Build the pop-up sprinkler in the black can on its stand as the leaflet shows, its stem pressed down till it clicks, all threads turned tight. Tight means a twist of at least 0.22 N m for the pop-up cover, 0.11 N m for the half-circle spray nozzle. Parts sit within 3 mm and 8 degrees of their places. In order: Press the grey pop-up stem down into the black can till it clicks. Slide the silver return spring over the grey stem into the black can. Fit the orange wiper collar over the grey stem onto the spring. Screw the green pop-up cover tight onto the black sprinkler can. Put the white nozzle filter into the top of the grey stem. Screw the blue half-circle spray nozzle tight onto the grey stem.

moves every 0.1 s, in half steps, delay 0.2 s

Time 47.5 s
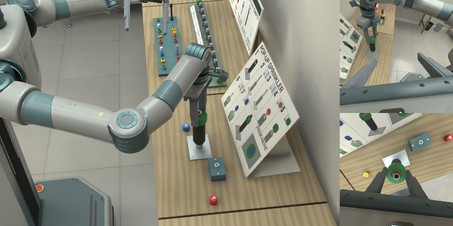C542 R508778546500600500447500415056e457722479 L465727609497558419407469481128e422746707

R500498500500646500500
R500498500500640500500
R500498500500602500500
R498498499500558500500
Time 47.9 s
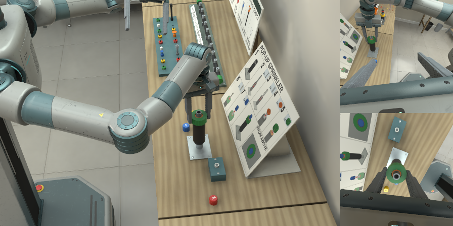C542 R508778546500600500402500481056e457723479 L465728609497558418407469481128e422746707

hold
hold
hold
hold
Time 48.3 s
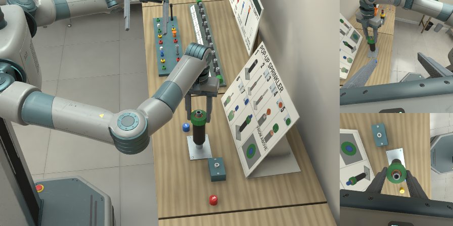C542 R509778546500600500403500526056e457724479 L465727609497558418407469482128e422746707

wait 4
R498498499500500500513
hold
hold
hold
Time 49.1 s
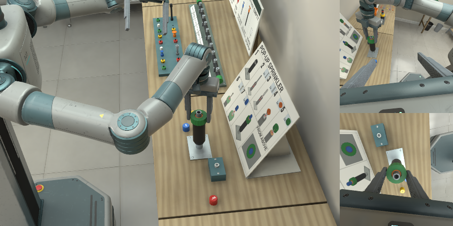C542 R509778546500600500404500526069e457724479 L465728609497558418407469482128e422746707

R497498498500476500500
R497498498500432500500
R497498498500390500500
R497498500500366500500
R497498500500358500500
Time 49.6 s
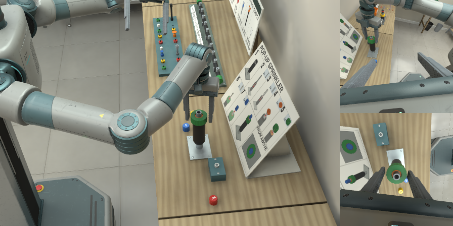C542 R509778546500600500401500515069e457723479 L465728609497558418407469482128e422746707

R498498499500356500500
R498498499500356500500
R498498499500356500500
R498498499500356500500
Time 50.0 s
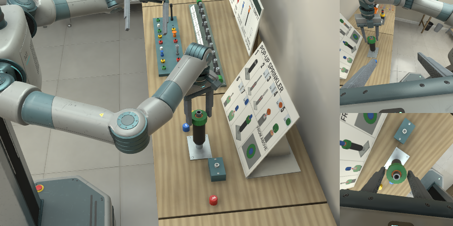C542 R508778546500600500419500442069e457723479 L465728609497558418407469482128e422746707

R497498500500356500500
R497498500500356500500
R497498500500356500500
R498498499500356500500
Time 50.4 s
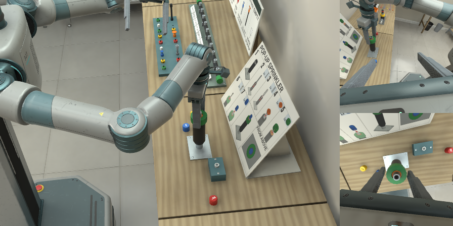C542 R509778546500600499496499400069e457722479 L465728609497558418407469482128e422746707

R498498499502356501500
R497498498502356501500
R498498499502356501500
R498498499500354500500
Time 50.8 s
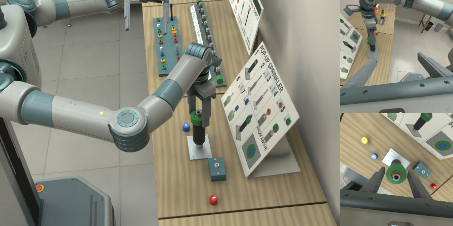C542 R509778546500600499562499422069e457721479 L465728609497558418407469482128e422746707

R497498500500354500500
R497496500500356500500
R497496500500356500500
R498498499500356500500
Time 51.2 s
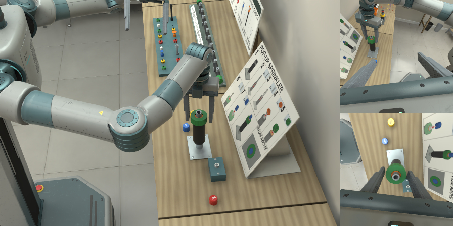C542 R509778546500600500600500492069e457721479 L465728609497558418407469482128e422746707

R498498499500356500500
R497498498500356500500
R497498498500356500500
R497498498500356500500
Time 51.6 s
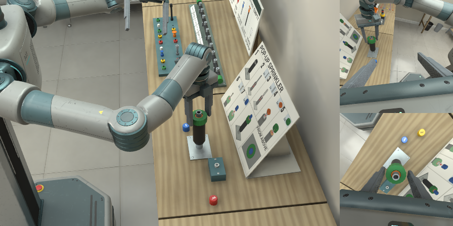C542 R509778546500600500575500566069e457720479 L465728609497558418407469482128e422746707

R498498499500356500500
R498498499500356500500
R498498499500354500500
R497498500500378500500
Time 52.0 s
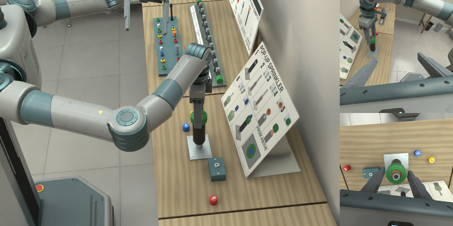C542 R509778546500600500503500600069e457720478 L465728609497558418407469482128e422746707

R497498500500422500500
hold
hold
hold
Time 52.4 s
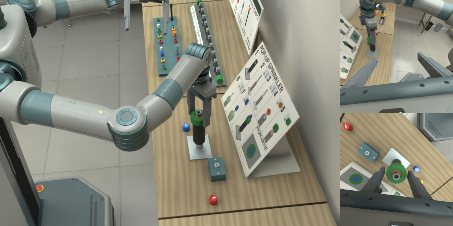C542 R509778546500600500438500578069e457719478 L465728609497558418407469482128e422746707

hold
R498498499500500500481
hold
hold
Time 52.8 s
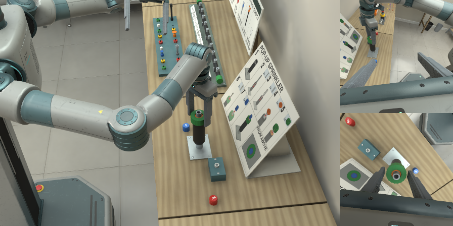C542 R509778546500600500434500575069e457719478 L465728609497558418407469482128e422746707

hold
R498498499500508500500
R498498499500546500500
R498498499500590500500e502496504
R498498499500626500500
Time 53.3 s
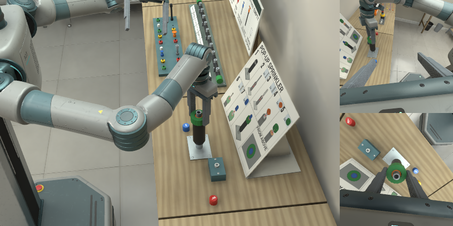C542 R509778546500600500435500576056e457719478 L465728609497558418407469482128e422746707

R497498500500642500500
R497498500500646500500
R497500500500648500500
R497500500500648500500
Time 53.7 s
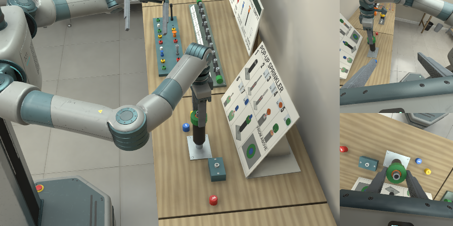C542 R509778546500600500487500599056e457719478 L465728609497558418407469481128e422746707

R497500500500648500500
R497500500500646500500
R497500500500646500500
R497500500500646500500
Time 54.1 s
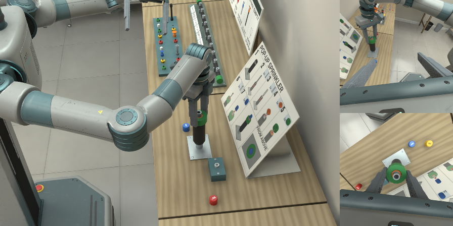C542 R509778546500600500565500576056e457719478 L465727609497558419407469482128e423746707

R499500502500648500500
R499500502500648500500
R499500502500648500500
R499500502500648500500
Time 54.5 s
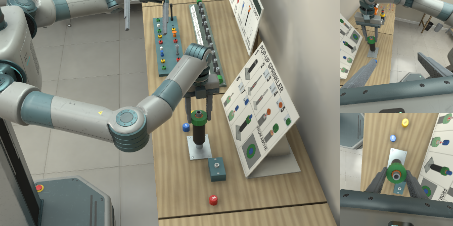C542 R508778546500600500600500505056e457720478 L465727609497558419407469482128e422746707

R499500502500648500500
R499500502500648500500
R499500502500646500500
R500500500500646500500
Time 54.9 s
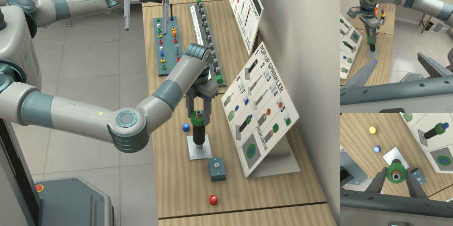C542 R508778546500600500571500429056e457721478 L465727609497558419407469482128e422746707

R500500500500646500500
R500500500500648500500e502502507
R500500500500648500500
R500500500500648500500
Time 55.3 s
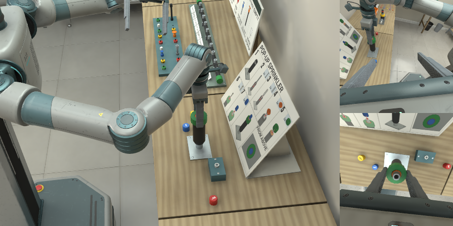C542 R508778546500600500496500400056e457722479 L465727609497558418407469481128e422746707

R500500500500648500500
R500500500500648500500
R500500500500640500500
R498498499500602500500
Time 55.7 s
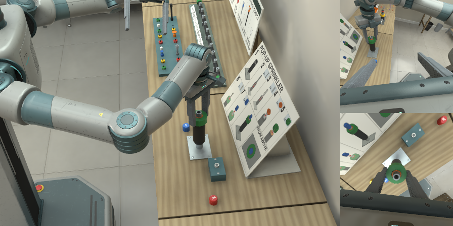C542 R508778546500600500424500435056e457722479 L465728609497558418407469482128e422746707

hold
R498498499
R500498497
hold
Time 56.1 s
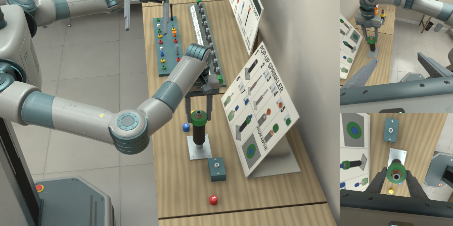C542 R508779546500600500400500491057e457723479 L465728609497558418407469481128e422746707

hold
R498498499500504500514
hold
hold
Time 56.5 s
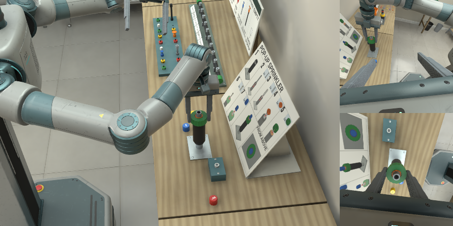C542 R508779546500600500400500494056e457723479 L465727609497558418407469482128e422746707

hold
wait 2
R498498499
R498498499498494499500
R498496499500462500500
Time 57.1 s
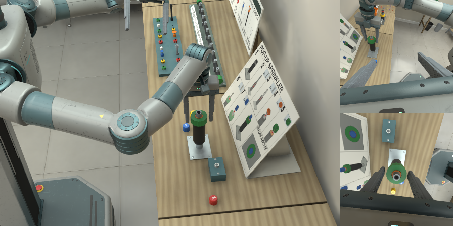C542 R508779546500600500400500496070e457723479 L465728609497558418407469482128e422746707

R497494500500426500500
R497492500500396500500
R498492499500384500500
R498492499500380500500
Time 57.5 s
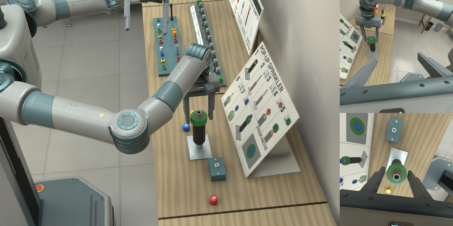C542 R509778546500600500404500472070e457723479 L465728609497558418407469482128e422746707

R498490499500386500500
R497474500500416500500
R497456498500452497500
R500440497498478493500
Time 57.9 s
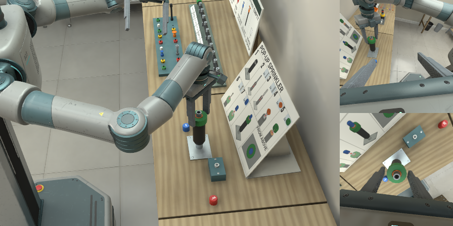C542 R509777546500600500441500420070e457722479 L465728609497558418407469482128e422746707

R502436494494484488500
R507442485492480481500
R511454476489474474500
R517468465487470470500
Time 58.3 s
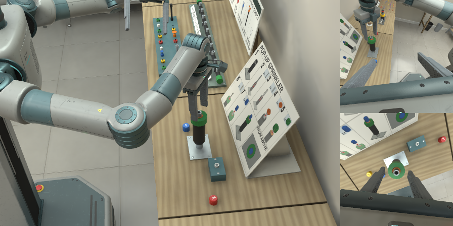C542 R509768546504600498455500411070e457717479 L465727609497558418407469482128e422746707

R521478456489468469497
R523490447490468467500
R525500441491468466495
R524512438494468465500
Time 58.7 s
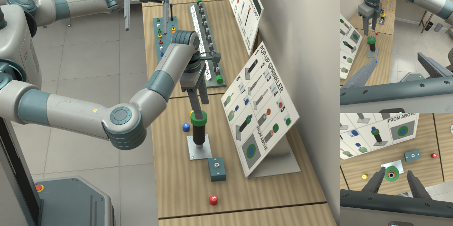C542 R512763540521598493471500404067e455713474 L465728609497558418407469482128e422746707

R527520438494468465495e455522420
R527532438497468465500e449528416
R527542438498468466494
R525556441500468467500
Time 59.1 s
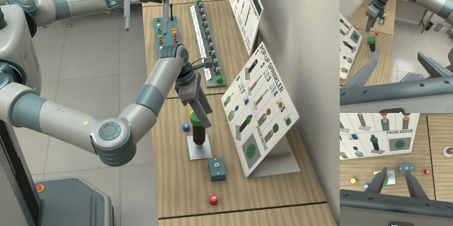C542 R517765530541591495488500401057e449716462 L465727609497558418407469482128e422746707

R524566445501468466495
R521580453504468465500
R519590462504468465500
R515596471505470466500
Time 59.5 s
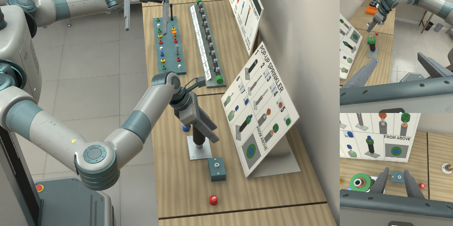C542 R521775521557582504506500400046e439722448 L465727609497558418407469481128e422746707

R511596483506472469500
R504582491505476476500e458552473
R500562497506482482497e471536483
R498536499503490490500
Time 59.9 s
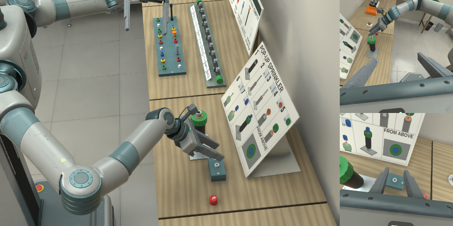C542 R524790516569570516523500403046e427733438 L465727609497558419407469481128e422746707

hold
hold
hold
hold
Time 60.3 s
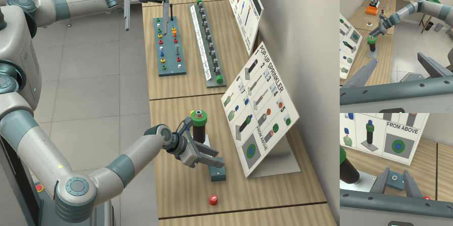C542 R524797516572566522529500404043e423738435 L465727609497558419407469481128e422746707

hold
hold
hold
R499498502
R499498504
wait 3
R497510500500500500491
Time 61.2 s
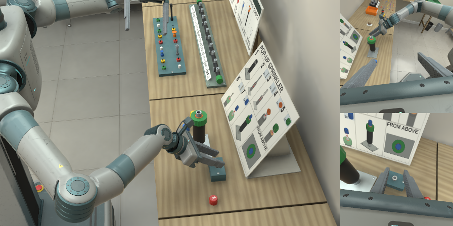C542 R524797516572566522529500404043e423738436 L465727609497558419407469481128e422746707

R496522502501500498486
R496530502
R496528502
R499516502
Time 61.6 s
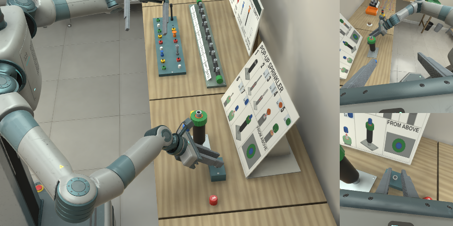C542 R524799516572565522529500404029e423739436 L465727609497558419407469481128e422746707

hold
hold
R497498500
hold
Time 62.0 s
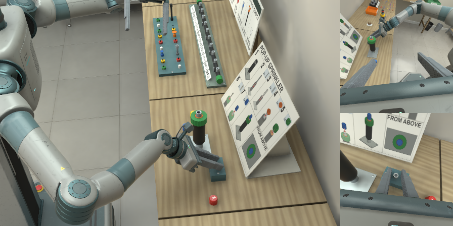C542 R524803516573565522529500404029e423741436 L465727609497558419407469481128e422746707

hold
R497498500500500500482
hold
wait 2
R497488500
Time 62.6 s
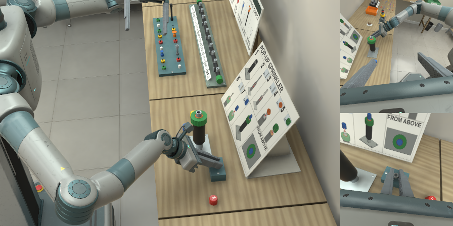C542 R524803516573565522529500404014e423741436 L465727609497558419407469481128e422746707

R497472500
R497454500499498502500
R498440503
R495426506499494502500e507462498
R493408515500492500500e505452494
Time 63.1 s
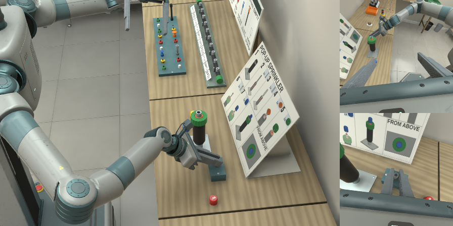C542 R524798516572565522529500404014e423740436 L465728609497558419407469481128e422746707

R487394528500488500500e508444496
R478386541500486500500
R473386555500486500500
R468388569500484500500
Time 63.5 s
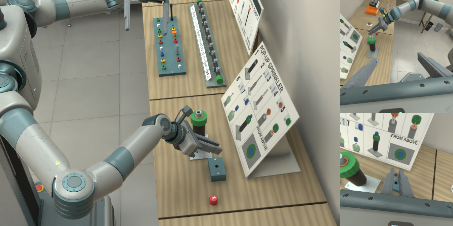C542 R523784519571566525534500406014e423733434 L465728609497558419407469482128e422746707

R465396576500484500500
R460402583500482500500e532456524
R457414590500482500500e537460531
R455428592500480500500e539462535
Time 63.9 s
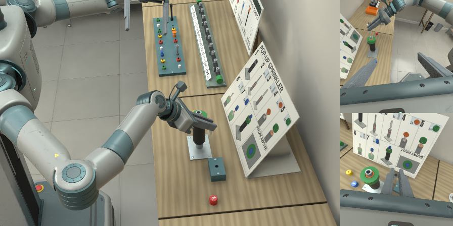C542 R518766529569566531542500409014e426725436 L465728609497558419407469481128e422746707

R460454583500480500500
R470484563500480500500
R480504540500484500500
hold
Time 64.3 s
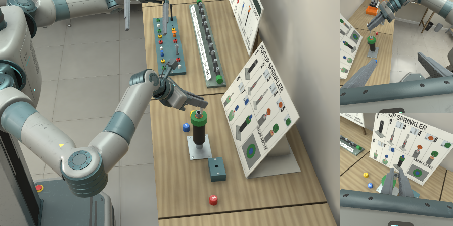C542 R512756544565566538551500414014e432719440 L465728609497558419407469481128e422746707

hold
hold
hold
hold
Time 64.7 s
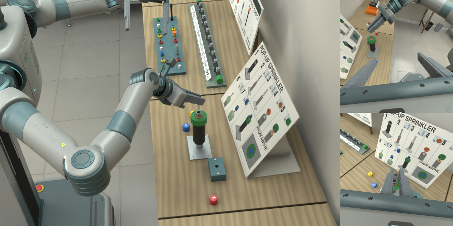C542 R510757547563566542556500417014e433719442 L465727609497558419407469482128e423746707

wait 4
R496510499
R496520499
R496528499
R497528500501500498500
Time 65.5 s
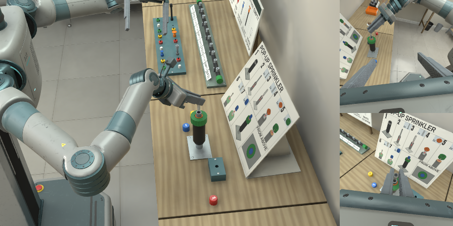C542 R510758547563566542556500417014e433720442 L465727609497558419407469481128e422746707

R497530500
R497530500
R497528500
R498526499
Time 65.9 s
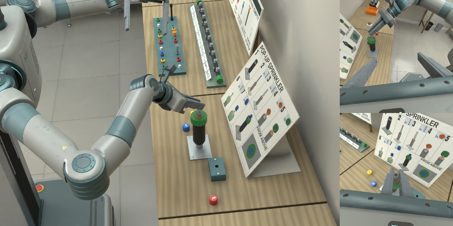C542 R510763547563565542556500417014e432723441 L465728609497558419407469481128e422746707

hold
hold
R497502500
hold
